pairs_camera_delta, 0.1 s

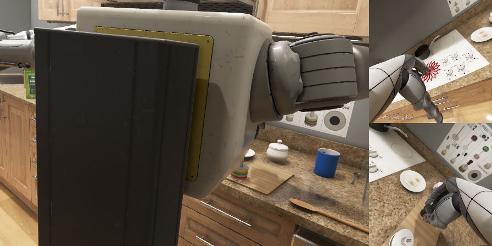R 236 45 1059, -10 96 25, 47 -18 87, 19, tips 16 35 134, 26 70 135, 6 69 135, -11 47 60. L -237 -163 1142, -10 96 24, -46 17 -87, 104, tips 9 10 133, 25 -112 135, 6 -113 135, -11 -113 131. Base. Camera 424, 10 -96 -25

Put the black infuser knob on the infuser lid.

R: position x=-21 y=+4 z=-37 rotation rx=-0.4 ry=+0.4 rz=+0.0 grip=-15 thumb thumb_x=+1 thumb_y=+23 thumb_z=-9 index index_x=-2 index_y=-13 index_z=-4 middle middle_x=+0 middle_y=-12 middle_z=-5 ring ring_x=+0 ring_y=+0 ring_z=+0 | L: position x=+0 y=+0 z=+0 | base forward=+0 left=+0 turn_left=+0.0
